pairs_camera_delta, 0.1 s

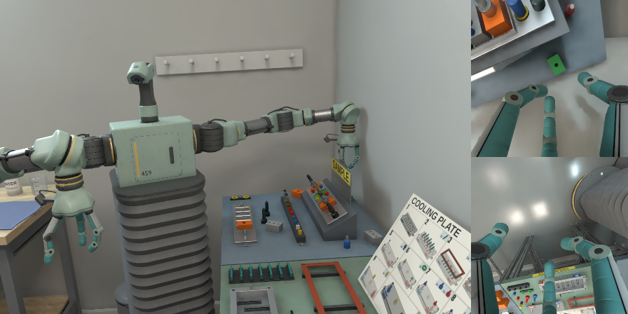R -373 213 913, 6 97 25, 69 -22 68, 72, tips 0 -76 147, 24 14 147, -24 14 146. L 492 37 1664, 5 97 24, -17 -23 96, 37, tips 0 56 147, 10 -6 147, -10 -6 147. Base. Camera 1502, -6 -97 -25

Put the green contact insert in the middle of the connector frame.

R: position x=+0 y=+0 z=+0 rotation rx=+0.0 ry=+0.0 rz=-0.1 thumb thumb_x=+0 thumb_y=+0 thumb_z=-1 index index_x=+0 index_y=+0 index_z=+0 middle middle_x=+0 middle_y=+0 middle_z=+0 | L: position x=+2 y=+34 z=+8 rotation rx=+0.0 ry=+0.1 rz=+0.0 grip=-1 thumb thumb_x=+0 thumb_y=+0 thumb_z=+0 index index_x=+0 index_y=+0 index_z=+0 middle middle_x=+0 middle_y=+0 middle_z=+0 | base forward=+0 left=+0 turn_left=+0.0
